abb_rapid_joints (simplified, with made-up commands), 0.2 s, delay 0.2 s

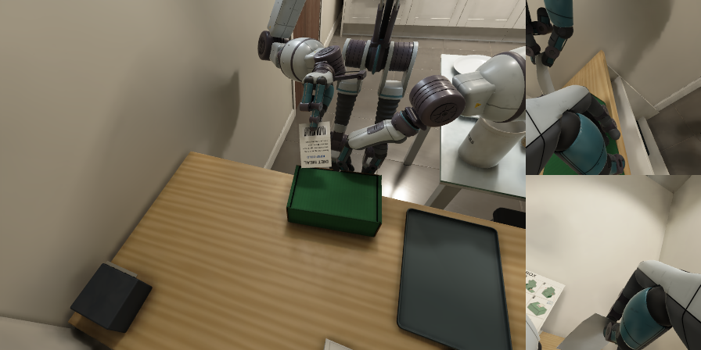R joints 3 29 -34 132 -58 -51 79, 554 -106 1054, 85 6 -52, 52 -16 84, 0, tips 22 45 152, 26 61 154, 9 56 79. L joints 64 46 -84 114 60 -44 -16, 539 30 899, 20 3 -98, -16 99 0, 24, tips 21 -36 153, 30 -80 155, 6 -80 154. Torso joints 569. Base. Camera 1033 13 1500, -52 -32 -79, -37 92 -13
T_ROB_R: MoveAbsJ [3.0,29.1,-34.5,131.8,-57.6,-50.9,78.6], v10, fine, tool0;
T_ROB_R: g_MoveTo 0.0;
T_ROB_R: Set_thumb [21.9,44.6,152.3];
T_ROB_R: Set_index [26.0,60.8,153.9];
T_ROB_R: Set_middle [8.5,56.1,78.7];
T_ROB_L: MoveAbsJ [64.2,46.4,-84.3,114.0,60.1,-44.0,-15.7], v10, fine, tool0;
T_ROB_L: g_MoveTo 23.8;
T_ROB_L: Set_thumb [21.0,-35.9,153.0];
T_ROB_L: Set_index [30.2,-80.1,154.7];
T_ROB_L: Set_middle [5.5,-80.3,154.2];
Set_torso [569.0];
Set_base [0.0,0.0,0.0];

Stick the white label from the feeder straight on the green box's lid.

T_ROB_R: Set_thumb [22.8,55.4,149.4];
T_ROB_R: Set_index [27.0,50.4,149.9];
T_ROB_R: Set_middle [8.6,55.8,79.1];
T_ROB_L: MoveAbsJ [65.6,45.7,-84.5,110.6,65.2,-43.2,-21.5], v80, fine, tool0;
T_ROB_L: g_MoveTo 24.3;
T_ROB_L: Set_thumb [20.9,-35.2,152.9];
T_ROB_L: Set_index [30.1,-80.8,154.6];
T_ROB_L: Set_middle [5.4,-80.6,154.4];
Set_base [0.1,0.0,0.0];
